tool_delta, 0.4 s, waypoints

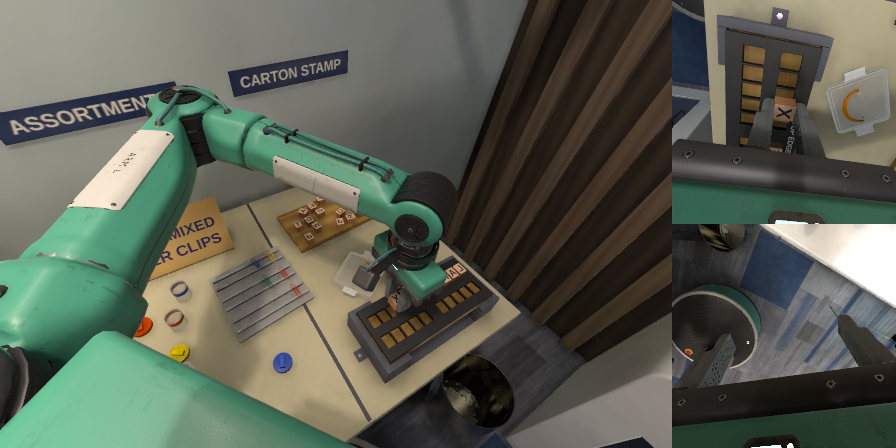R 600 248 -4, 0 100 0, 93 0 -37, 110. L 104 451 265, 0 100 0, -50 0 86, 21. Base. Head 22 45. Camera 555, 0 71 70, 100 0 0

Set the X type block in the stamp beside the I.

R500500500500500500500 L499501517500499500479 B500500500 E499500
